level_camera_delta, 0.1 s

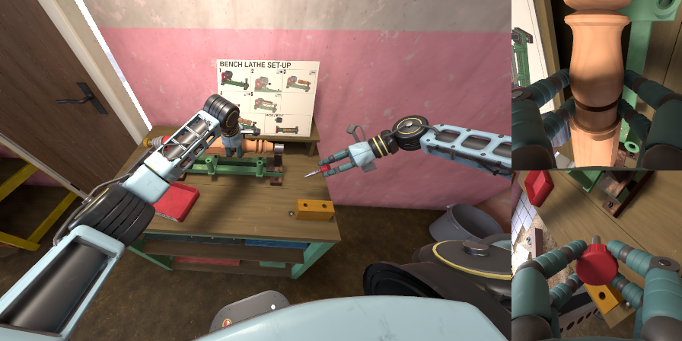R 227 415 364, -72 69 8, 60 56 57, 19, tips 19 -17 130, 19 18 130, -19 18 130, -19 -18 130. L -68 425 486, 7 89 46, -5 46 -89, 46, tips 19 31 130, 19 -31 131, -19 -29 131, -19 28 130. Base. Head -16 49. Camera 585, 0 76 65, 100 0 0

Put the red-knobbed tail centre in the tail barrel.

R492510536506497525485t499518492i501470484m501469483r501531483 L500508507501500500485t500475492i500538485m500535485r500466486 B500500500
